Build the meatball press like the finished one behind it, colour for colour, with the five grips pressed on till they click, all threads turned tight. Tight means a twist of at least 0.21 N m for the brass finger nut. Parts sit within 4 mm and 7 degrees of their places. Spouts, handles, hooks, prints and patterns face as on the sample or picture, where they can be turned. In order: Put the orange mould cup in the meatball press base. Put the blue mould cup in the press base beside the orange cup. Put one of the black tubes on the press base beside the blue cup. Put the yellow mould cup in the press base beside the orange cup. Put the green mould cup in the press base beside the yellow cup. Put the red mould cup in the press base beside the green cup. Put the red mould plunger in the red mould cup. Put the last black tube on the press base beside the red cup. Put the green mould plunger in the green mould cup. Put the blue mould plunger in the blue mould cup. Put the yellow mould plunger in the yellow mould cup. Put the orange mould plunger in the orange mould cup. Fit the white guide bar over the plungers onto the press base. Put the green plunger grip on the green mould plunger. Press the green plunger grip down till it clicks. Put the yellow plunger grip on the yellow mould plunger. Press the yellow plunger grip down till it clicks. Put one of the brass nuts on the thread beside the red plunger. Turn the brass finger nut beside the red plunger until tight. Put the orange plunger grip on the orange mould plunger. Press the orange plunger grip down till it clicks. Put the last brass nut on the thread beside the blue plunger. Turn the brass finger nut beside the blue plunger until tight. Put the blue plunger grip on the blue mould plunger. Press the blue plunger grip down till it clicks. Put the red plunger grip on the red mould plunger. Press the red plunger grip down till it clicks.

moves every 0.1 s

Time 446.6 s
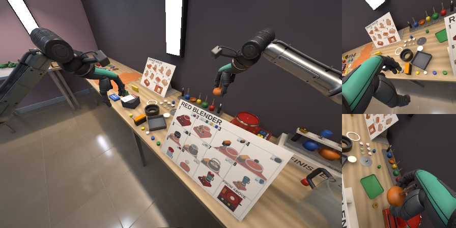C539 R562562363501600499500501600047t515516624i523578625m507578625r490543556l478542551e614541276 L451562344501600499474500403064t515493624i524414625m506414626r490460566l479461560e397559269 E500536

B514509518
B523518532
B530525543
B535530548
B536531549
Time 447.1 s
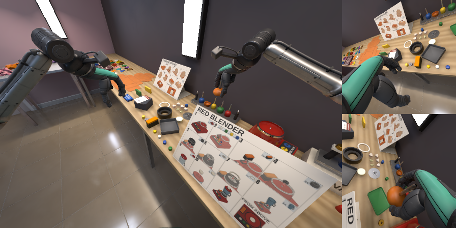C539 R561562363500600500500500600047t515516624i523578625m507578625r490543556l478542551e613541276 L451562344500600500474500403064t515493624i524414625m506414626r490460566l479461560e395559269 E500536

B533528546
B526522539
B518515527
B509507514
B506502507
